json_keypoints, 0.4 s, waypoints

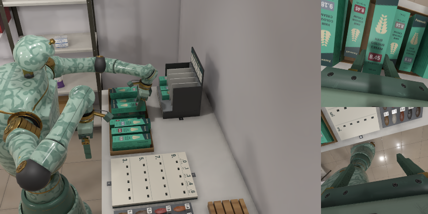R 302 -280 306, 0 0 -100, 0 -100 0, 110. L 513 261 70, -31 0 -95, -2 100 0, 44. Base. Camera 439 -1199 1140, 11 80 -60, 99 -13 1
{"right": {"points": [301.9, -279.8, 426.4, 301.5, -214.9, 306.4, 301.6, -344.9, 306.5]}, "left": {"points": [549.4, 261.8, 184.2, 511.8, 293.0, 70.1, 513.3, 229.5, 70.0]}, "base": [0.0, 0.0, 0.000]}

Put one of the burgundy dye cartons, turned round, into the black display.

{"right": {"points": [301.7, -280.0, 426.5, 301.3, -215.0, 306.4, 301.4, -345.0, 306.5]}, "left": {"points": [546.4, 273.9, 220.5, 503.1, 289.9, 106.6, 517.5, 238.3, 106.4]}, "base": [-0.1, 0.0, 0.000]}
